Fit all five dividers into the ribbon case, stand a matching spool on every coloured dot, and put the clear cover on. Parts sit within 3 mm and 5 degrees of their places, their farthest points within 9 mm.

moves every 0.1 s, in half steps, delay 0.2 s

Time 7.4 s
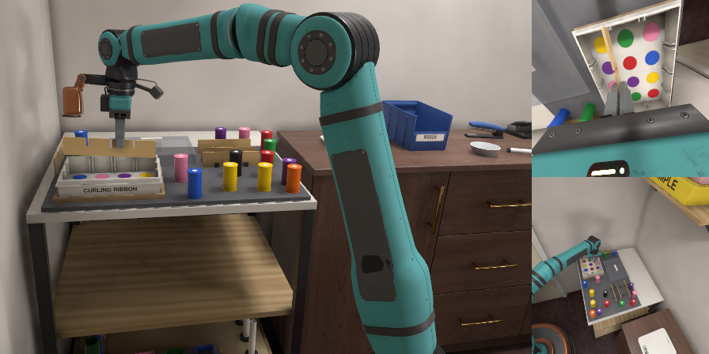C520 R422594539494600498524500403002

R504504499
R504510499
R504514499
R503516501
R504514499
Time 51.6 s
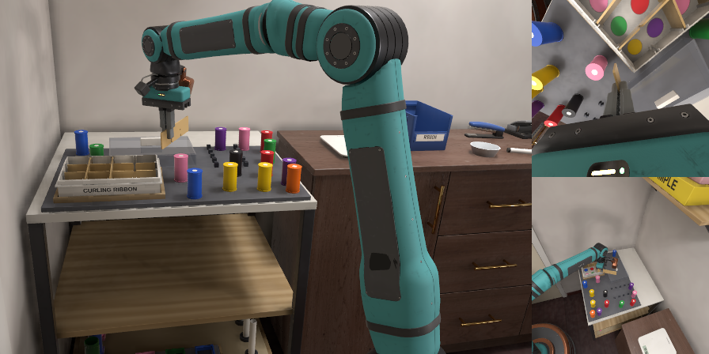C520 R447591554502600506403500524002

R468496422501454502500
R467496413501456502500
R464498408501460502500
R467508413500470500500
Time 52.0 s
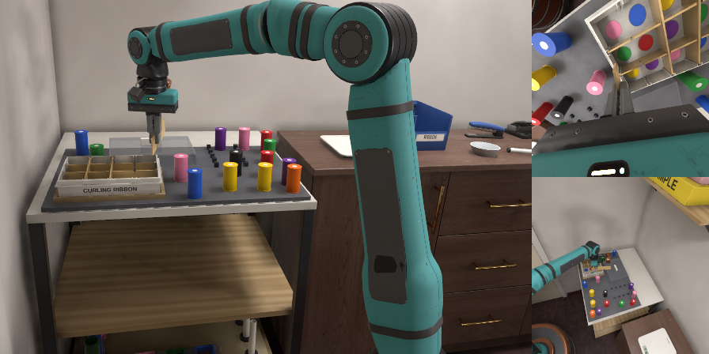C520 R442591541500600508400500496002

R472518427500482500500
R482524452
R491524472
R498516487
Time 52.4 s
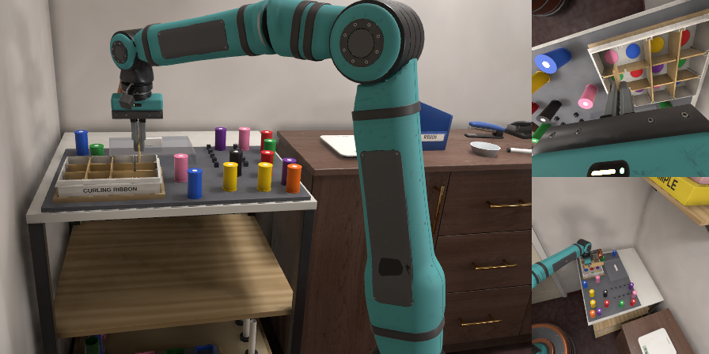C520 R436593528499600508403500477002

hold
hold
hold
hold
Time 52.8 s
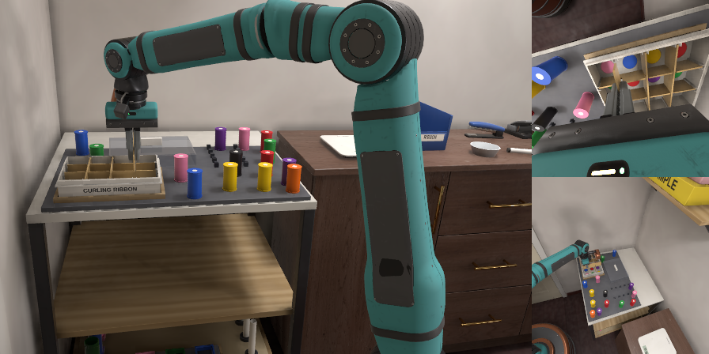C520 R434596524498600508403500476002

R503504501501498502500
R503510501
R503516501
R502516499
R502514496
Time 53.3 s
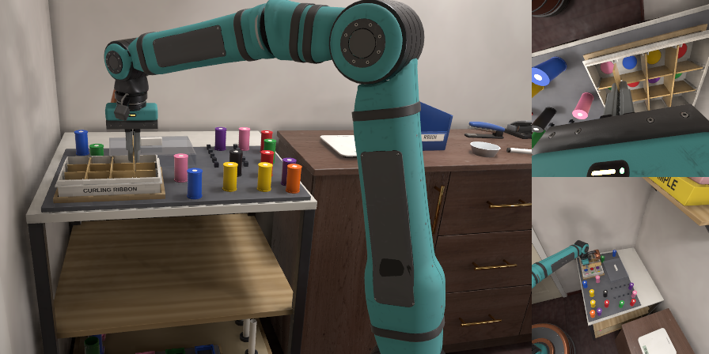C520 R434597524498600508403500475002

R504510495
R503512498494500499500
R502518499486500497500
R501528502485500496500
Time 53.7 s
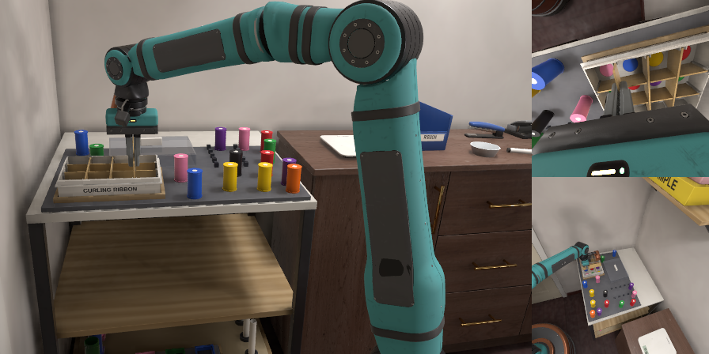C520 R434600524498600509403500475002

R501534502488500496500
R503538501
R503540501
R503532501
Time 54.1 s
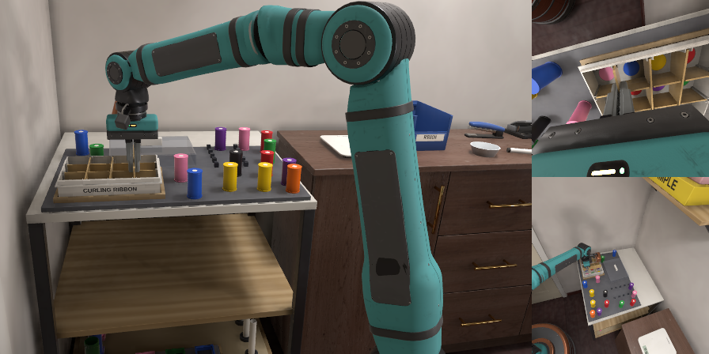C520 R434604524500600502403500475002

R503524501
R503512501
hold
hold
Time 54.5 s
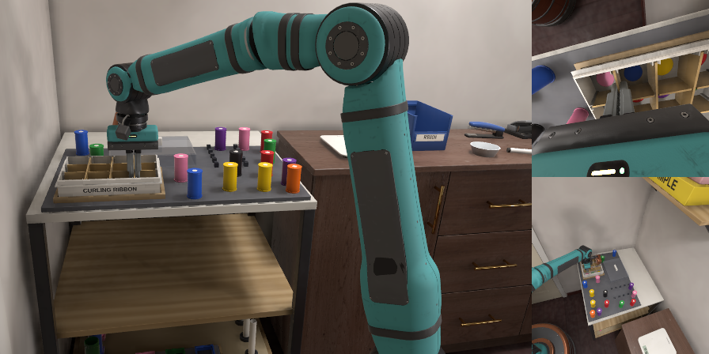C520 R434611524500600500403500475002

R502498499
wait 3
R503498501500500500540
R503498501500500500540
R503498501500500500540
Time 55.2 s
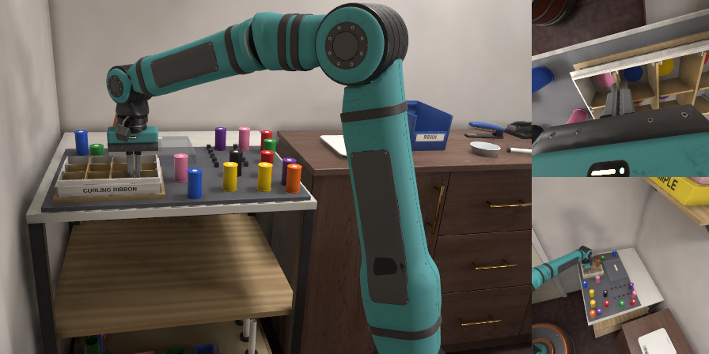C520 R434611524500600500403500475002

R502496499500500500523
hold
hold
hold
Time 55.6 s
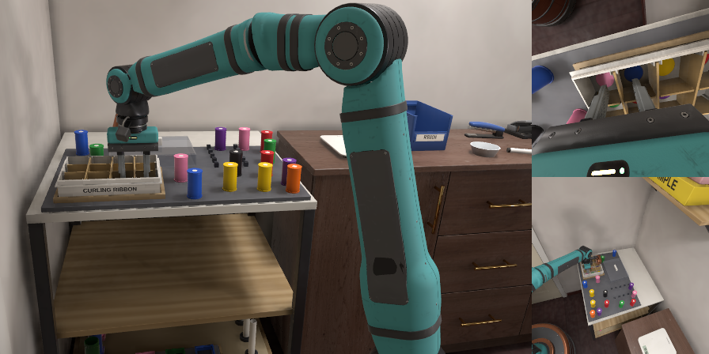C520 R434611524500600500403500475050

R503484501
R503466501
R504440499
R509418499
R539418497500504500500
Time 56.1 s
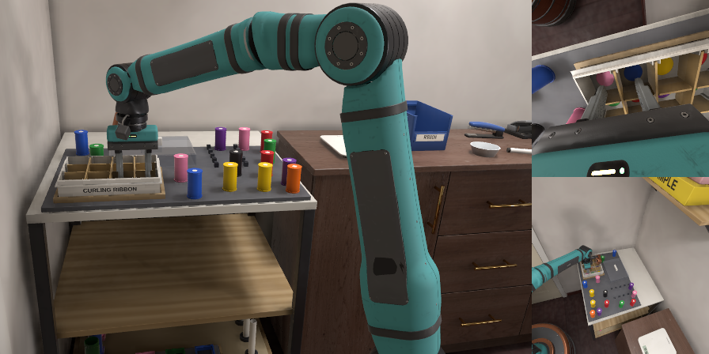C520 R434609524500600500403500475050

R574428495500508500500
R608452494500512500500
R625468492500514500500
R625482492500514500500
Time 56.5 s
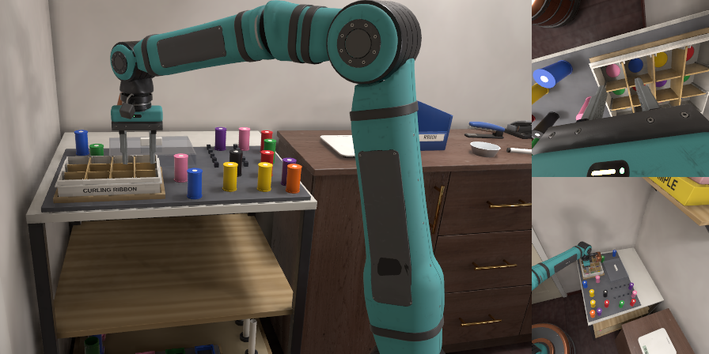C520 R439597524500600500403500477050

R616490493500514500500
R599500495500510500500
R580510496500508500500
R557518498
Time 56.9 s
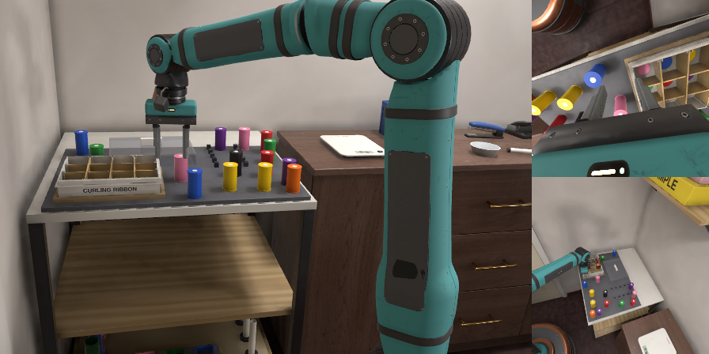C520 R459593522500600500401500485050

R534522496
R516516499
R507510500
hold
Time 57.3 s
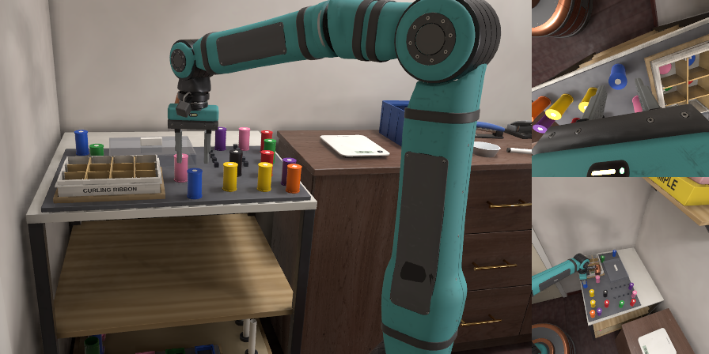C520 R469596522500600500401500489050

hold
hold
R503508498
R502518496
R501528497
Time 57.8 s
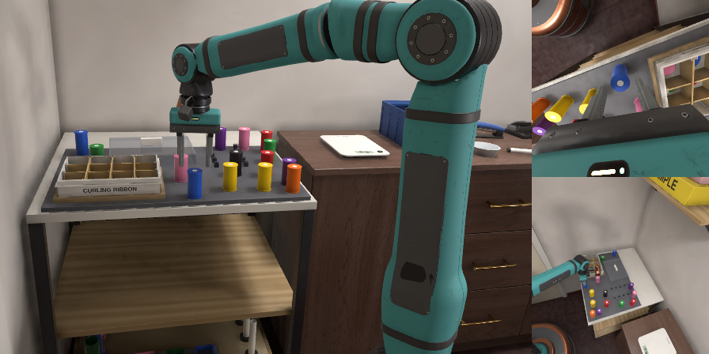C520 R470597522500600500401500489050

R502532499
R502528499
R502522499
hold
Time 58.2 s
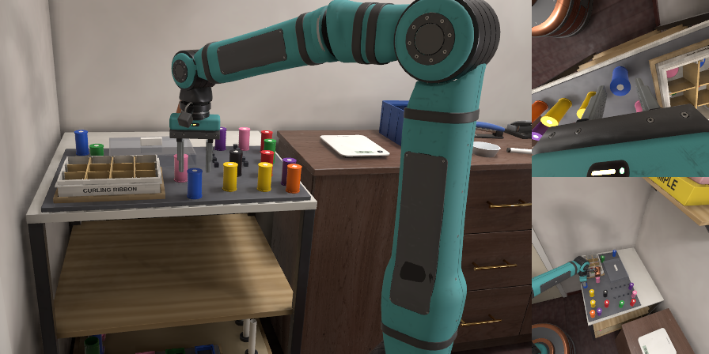C520 R470601522500600500401500489050

hold
hold
hold
R503498501500500500478
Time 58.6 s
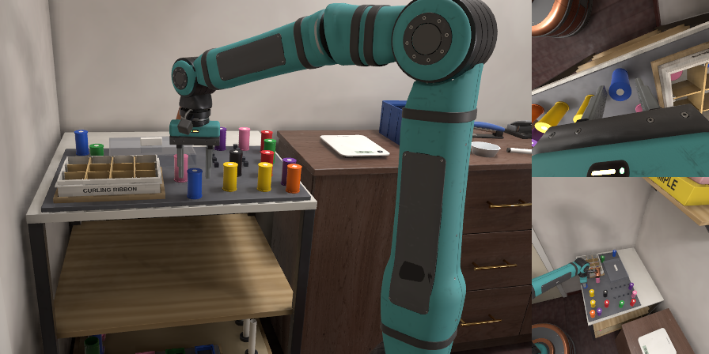C520 R470605522500600500401500489050

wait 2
R502498499
R502494499
R502478499
R497458499
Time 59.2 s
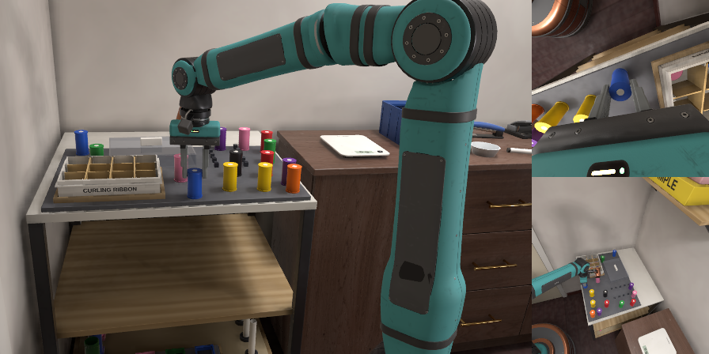C520 R470605522500600500401500489034

R482436502
R461424507500502500500
R430424514500504500500
R404434520500506500500
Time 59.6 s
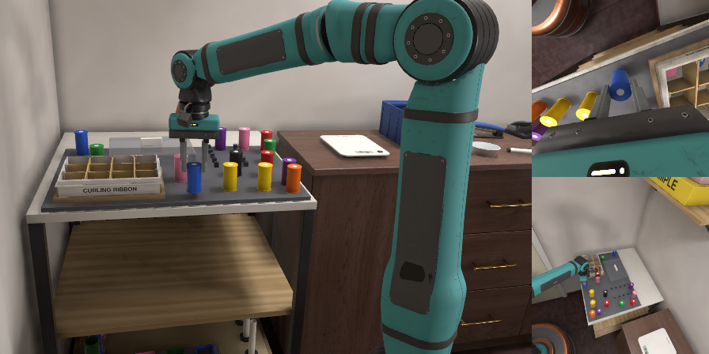C520 R469599522500600500401500489034

R385448523500506500500
R374464526500508500500
R369476529500508500500
R367486528500508500500
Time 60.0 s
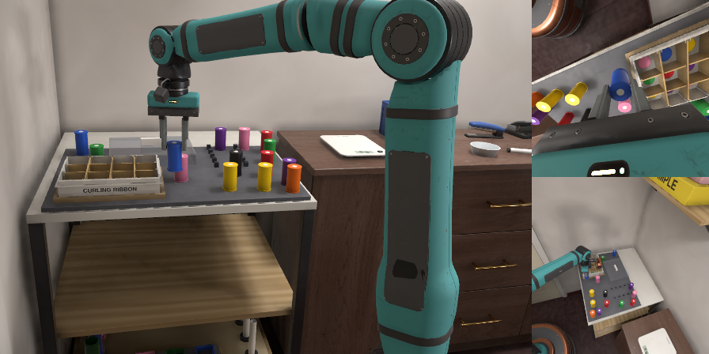C520 R455588525500600500400500491034

R367492528501508502500
R368496527499508503500
R369498529499508503500
R369498529
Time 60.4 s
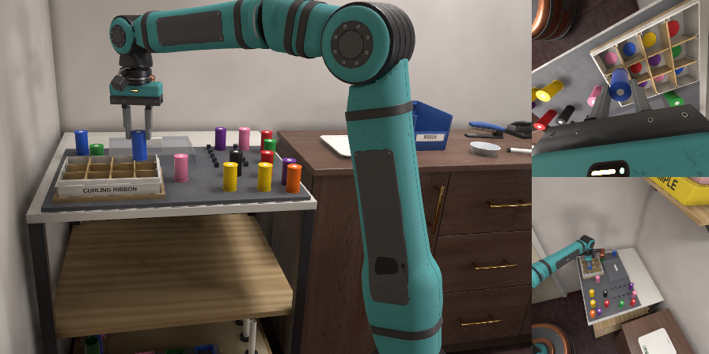C520 R433585530501600500400501496034

R374500526500506500500
R385504523
R406512518500504500500
R426520517
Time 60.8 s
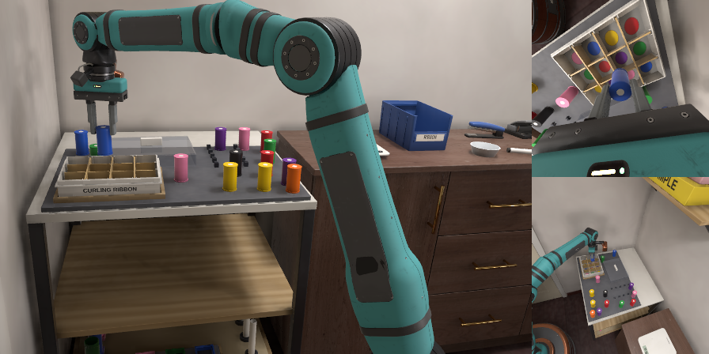C520 R411585536500600500400500500034

R454526510
R475526505
R491516501
hold
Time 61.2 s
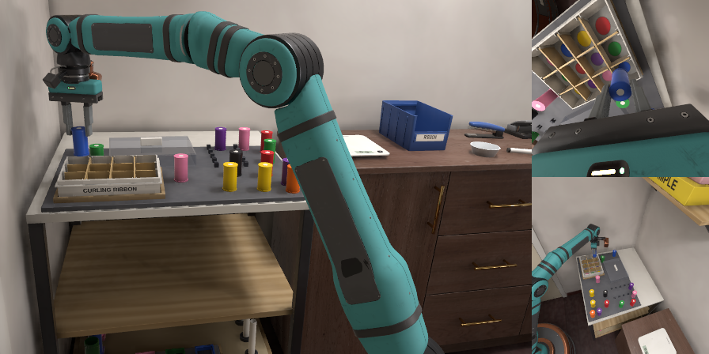C520 R398588539501600500400501501034

hold
hold
hold
R502508499501500502500
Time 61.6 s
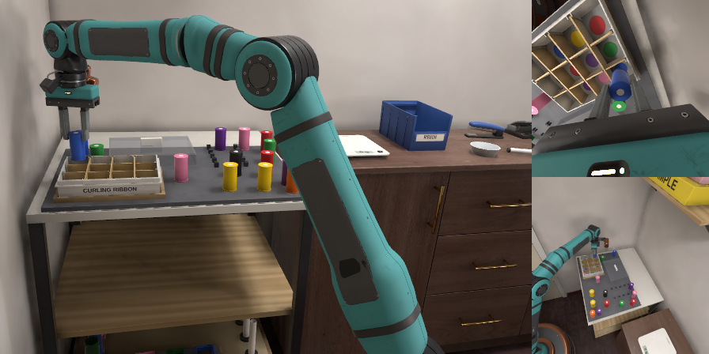C520 R396591539501600500400501501034

R500520500
R500536500
R503544501
R503546501
R504544499
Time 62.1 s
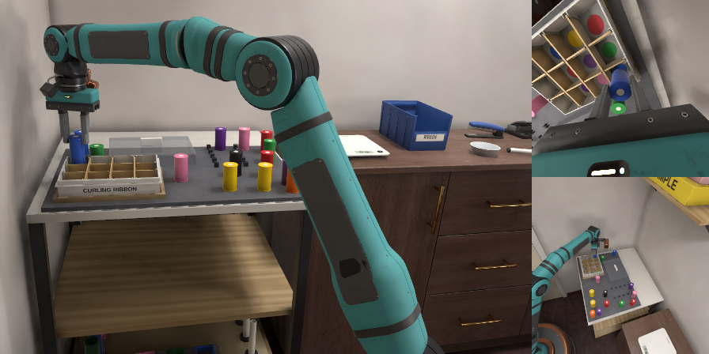C520 R395594539500600500400500501034

R502534499
R502524499
hold
hold
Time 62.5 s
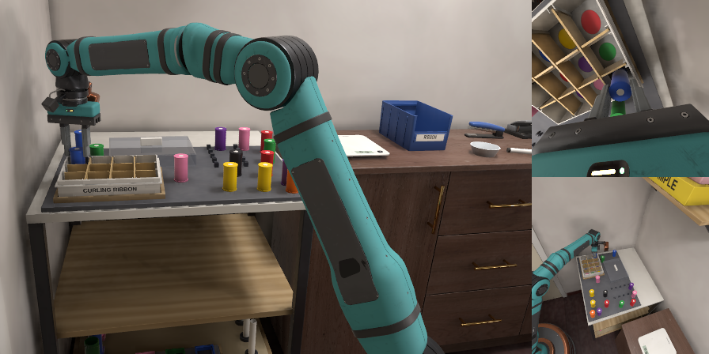C520 R395602539500600500400500501034

hold
R502500499500500500516
hold
hold
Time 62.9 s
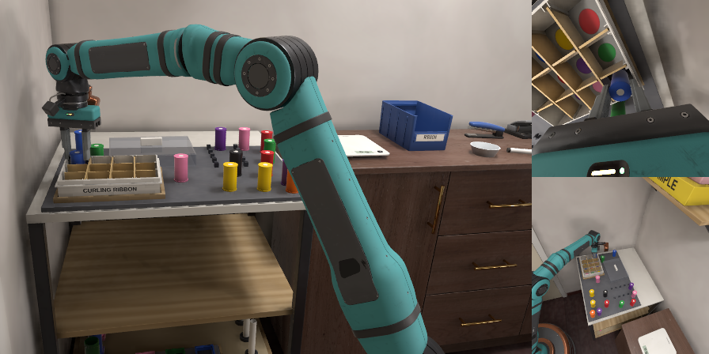C520 R395604539500600500400500501034

hold
R504486499
R504468499
R506450513500506500500
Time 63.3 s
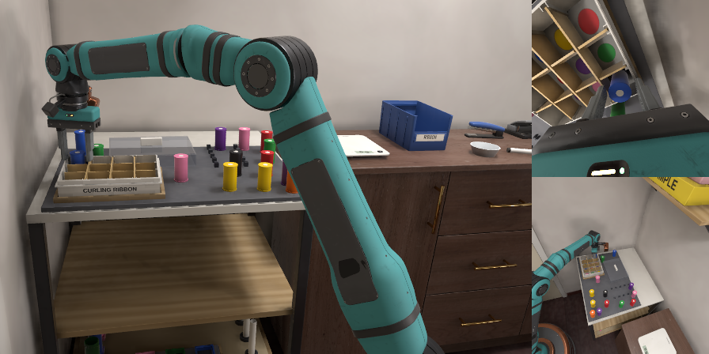C520 R395604539500600500400500501050

R512440531500516500500
R518446555500526500500
R525462575500534500500
R527482581500536500500
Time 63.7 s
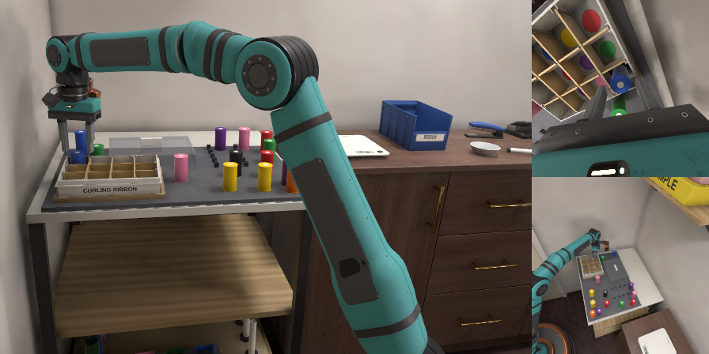C520 R396598541500600500400500504050

R525502572500530500500
R518514555500520500500
R513520533
R507518517
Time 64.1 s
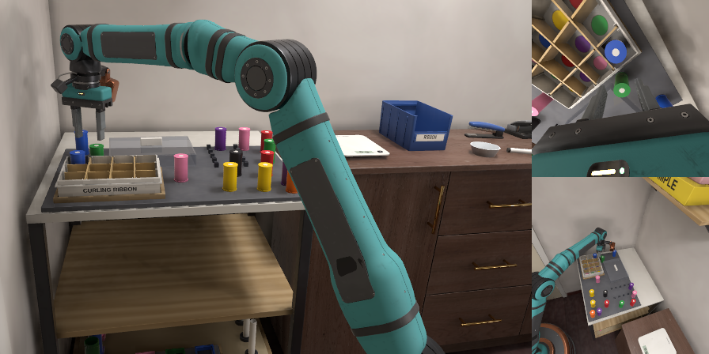C520 R400594553500600500403500523050

hold
hold
hold
hold
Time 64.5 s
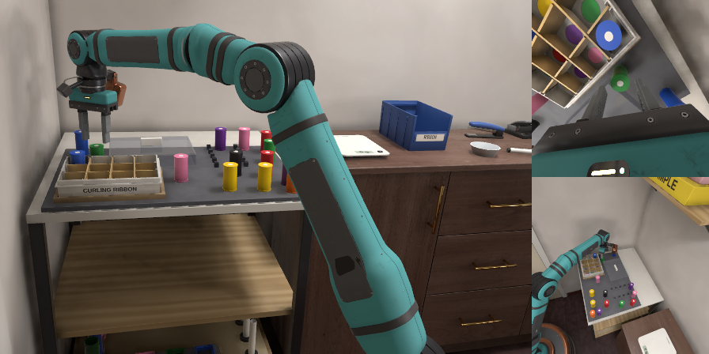C520 R401597558500600500404500527050

R503506498
R503518498
R503528498
R502530499
R502526499
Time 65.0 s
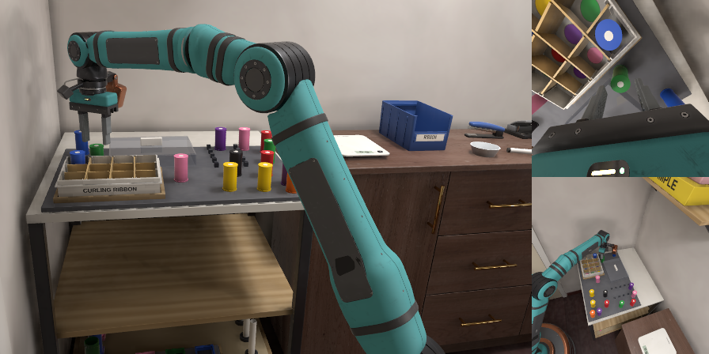C520 R401599558500600500404500527050

R502520499
hold
hold
hold
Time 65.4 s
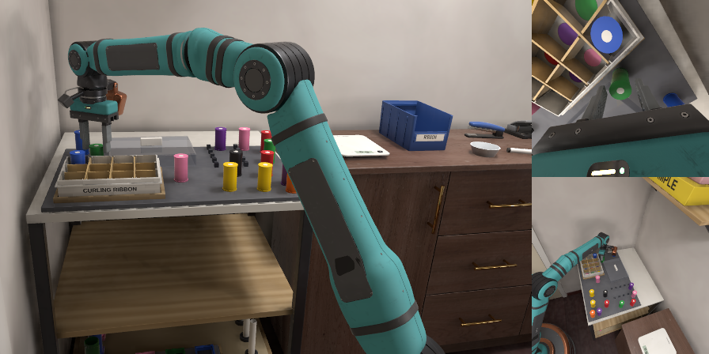C520 R401604558500600500404500527050

hold
R502496499500500500478
hold
hold
hold
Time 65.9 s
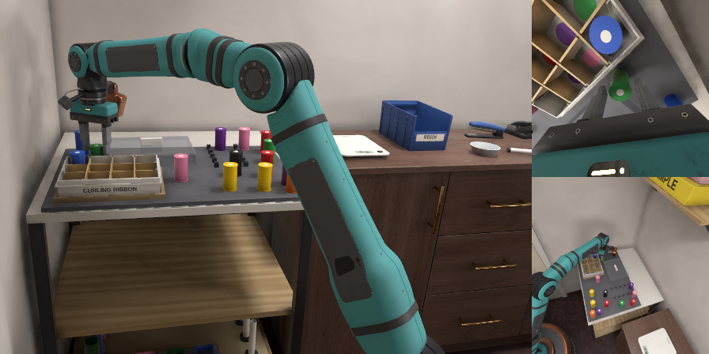C520 R401605558500600500404500527040

R504488499
R504468499
R503444498
R501418494501502502500
R500408476500504500500
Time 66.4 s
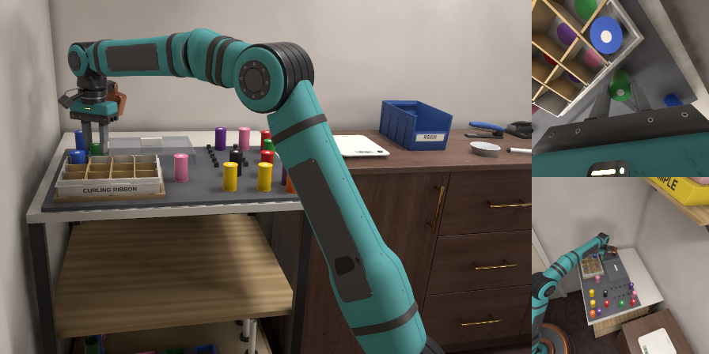C520 R401603558500600500404500527034

R500404447500508500500
R497420415500512500500
R497444390500514500500
R497470379498514501500
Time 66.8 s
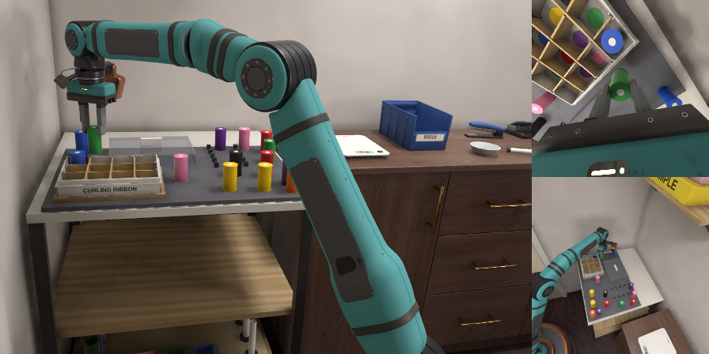C520 R401590554500600500404500529034

R496492381498512501500
R497512400498510501500
R499532428500508500500
R502538457
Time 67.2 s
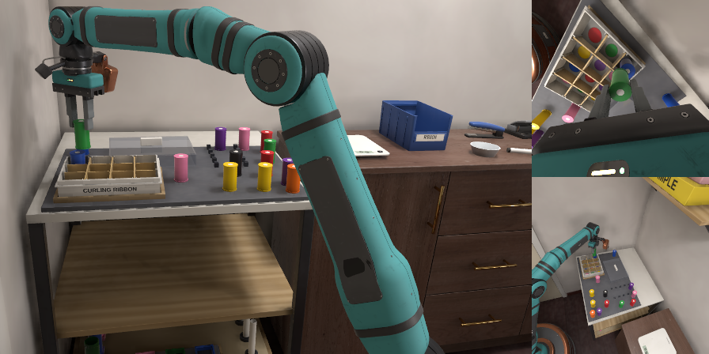C520 R399583536500600500407500537034

R502536479
R502526492
hold
hold
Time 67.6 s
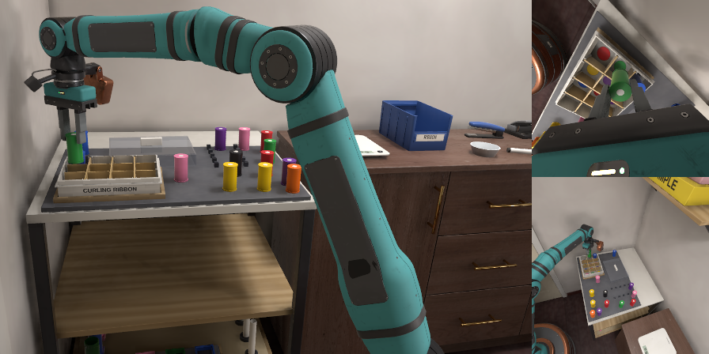C520 R399589527500600500408500540034

hold
hold
R503508501
R502520499
R502534499
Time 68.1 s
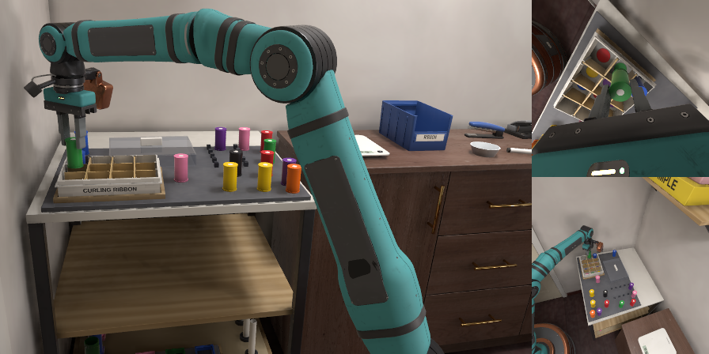C520 R399591526500600500408500540034

R502544499
R503546498
R504544499
R504534499
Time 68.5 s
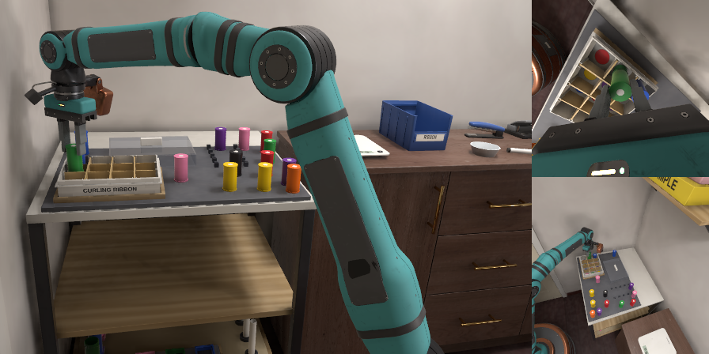C520 R399596526500600500408500540034

R503524501
hold
hold
hold
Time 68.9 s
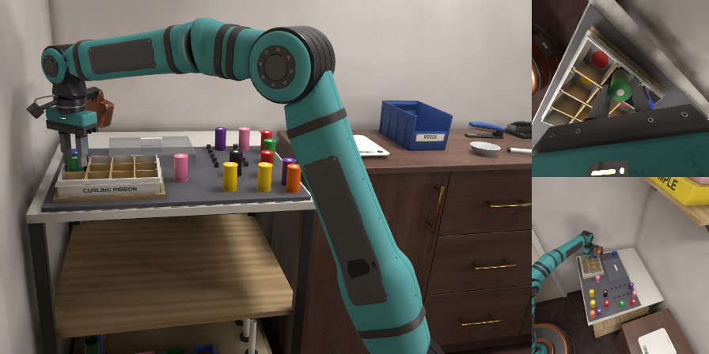C520 R399603526500600500408500540034

R502498499498500501516
hold
hold
hold
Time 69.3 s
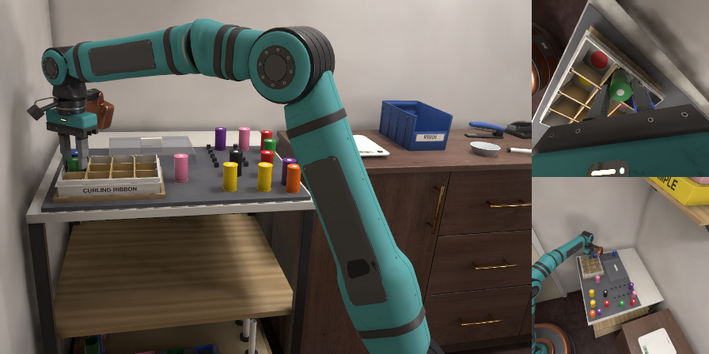C520 R399604526500600500408500540037

R503494498
R502476499
R504452499
R515426504
R531412510
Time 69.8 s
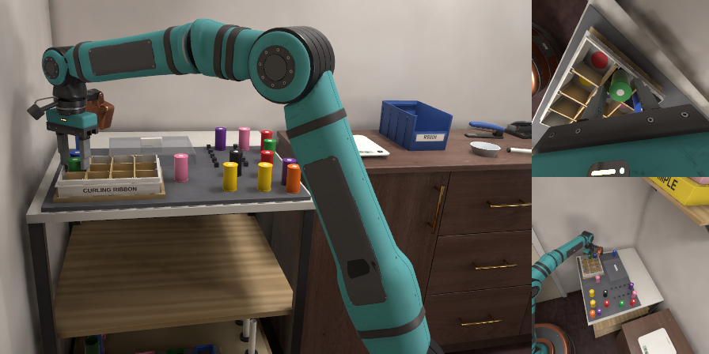C520 R399603526500600500408500540050

R566428522
R601454535
R630480544
R640492549
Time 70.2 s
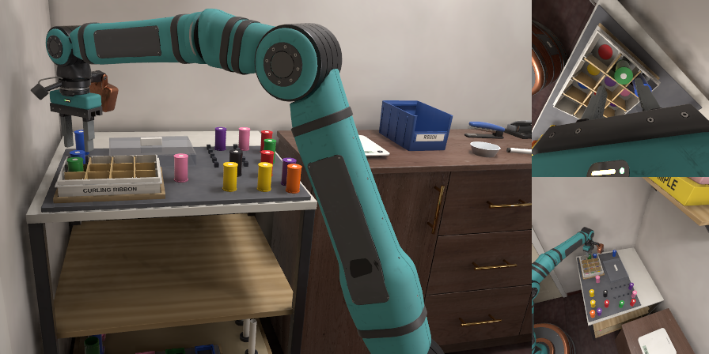C520 R403591528500600500408500540050

R642498548
R642500548
R642502548
R642502548
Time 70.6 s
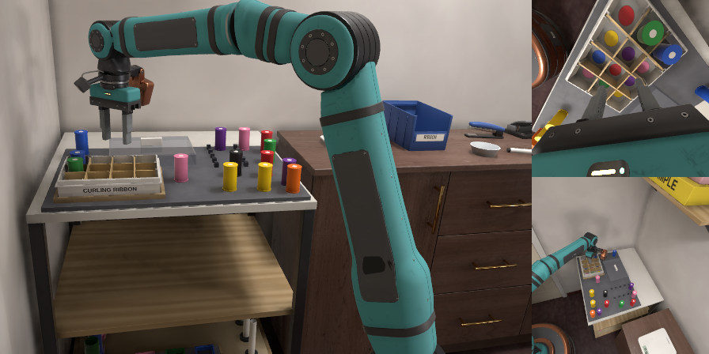C520 R425589535499600499408499540050

R642502548
R642500548
R643500550
R643500550
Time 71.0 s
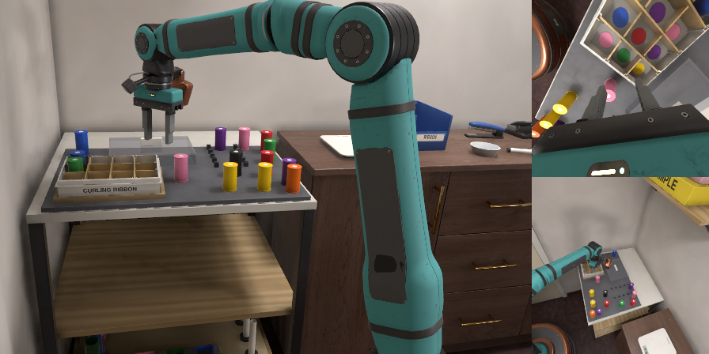C520 R448590543499600499408499540050

R643502550
R642502548
R642502548
R642502548
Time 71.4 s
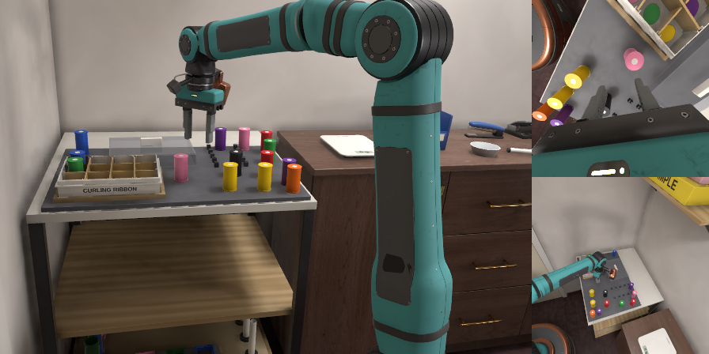C520 R471591551499600499408499540050

R637502547
R630504544
R611512538
R589522531
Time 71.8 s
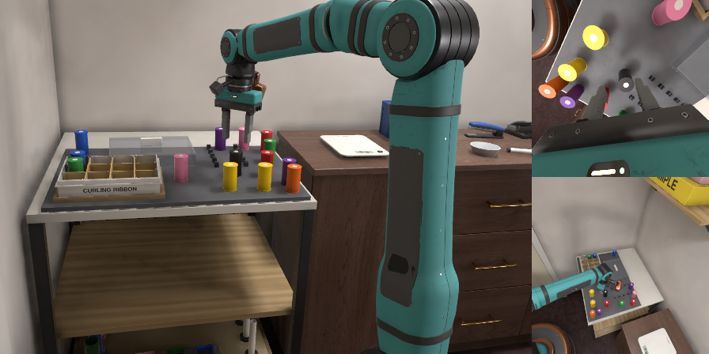C520 R495591558499600499408499540050

R560526520
R535528512
R517520503
hold
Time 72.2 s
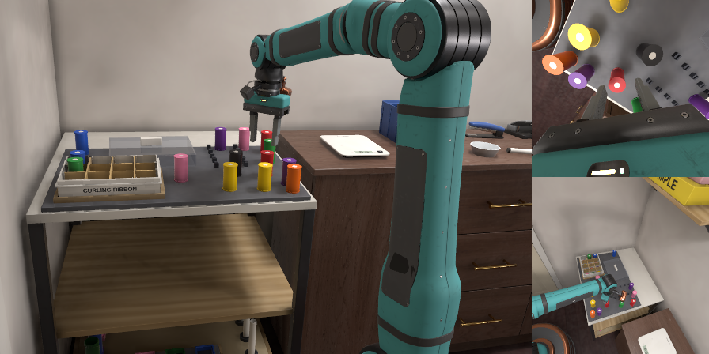C520 R511595564499600499408499540050

hold
hold
hold
hold
